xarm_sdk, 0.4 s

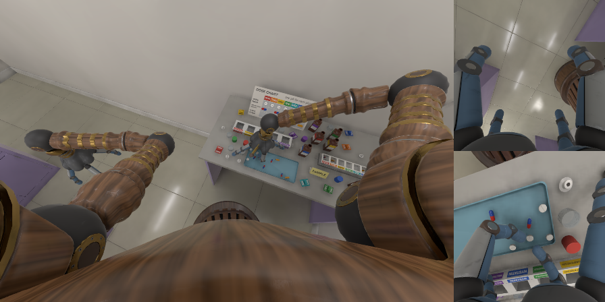R 480 -220 24, -1 0 -100, 100 7 -1, 25, tips 0 -22 163, 146 0 158, 0 23 163, -147 0 157. L 437 651 72, 0 0 -100, 69 -73 0, 195, tips 0 110 179, 110 0 179, 0 -110 179, -110 0 179. Camera 99 -5 840, 44 -3 -90, -8 -100 0
right.set_servo_cartesian([480.1, -220.2, 24.1, -179.5, 0.0, 93.8])
right.set_gripper_position(111)
right.move_thumb(0.0, -22.4, 163.1)
right.move_index(145.9, 0.1, 157.7)
right.move_middle(-0.1, 22.6, 162.8)
right.move_ring(-146.5, 0.1, 156.9)
left.set_servo_cartesian([436.9, 651.3, 71.5, -179.9, -0.2, 43.4])
left.set_gripper_position(850)
left.move_thumb(0.0, 109.7, 178.9)
left.move_index(109.8, 0.0, 178.8)
left.move_middle(0.0, -109.8, 178.8)
left.move_ring(-109.8, 0.0, 178.8)

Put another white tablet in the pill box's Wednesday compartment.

right.set_servo_cartesian([474.1, -220.6, 3.7, -179.7, 0.0, 93.7])
right.move_thumb(0.0, -22.5, 163.0)
right.move_index(145.2, 0.1, 157.4)
right.move_middle(0.0, 23.2, 162.8)
right.move_ring(-146.6, 0.1, 156.8)
left.set_servo_cartesian([437.0, 651.4, 71.1, -179.9, -0.2, 43.4])
